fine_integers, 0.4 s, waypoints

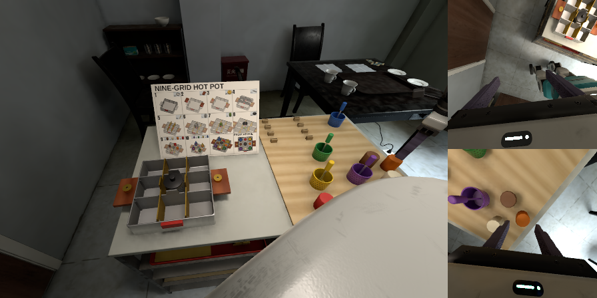R 141 -842 114, 1 -3 -100, 0 -100 3, 70. L 301 322 497, 0 0 -100, 0 -100 0, 128. Base. Head -34 45. Camera 137 -46 572, 59 -40 -70, -57 -82 0
14100,-84178,11409,31068,12,112,7015,30119,32172,49679,31409,16,9,12800,0,0,0,-6020,7804

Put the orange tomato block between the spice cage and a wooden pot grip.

14703,-84503,6574,30778,-27,151,7073,30139,32164,49676,31413,17,8,12800,1,-2,-5,-6001,7803
